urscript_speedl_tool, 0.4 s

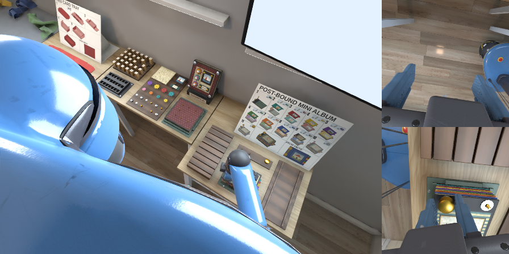R 169 860 209, -1 100 0, 26 0 97, 31. L -467 738 502, 0 100 0, 84 0 -54, 94. Base. Camera 938, 0 88 47, 100 0 0

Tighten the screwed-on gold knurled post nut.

speedl(in_tool([0.000, 0.001, 0.000, 0.00, 0.01, -1.94]), a=5) # right
rq_move(171) # right
speedl(in_tool([0.000, 0.000, 0.000, 0.00, 0.00, 0.00]), a=5) # left
rq_move(0) # left
set_base([0.000, 0.000, 0.000])
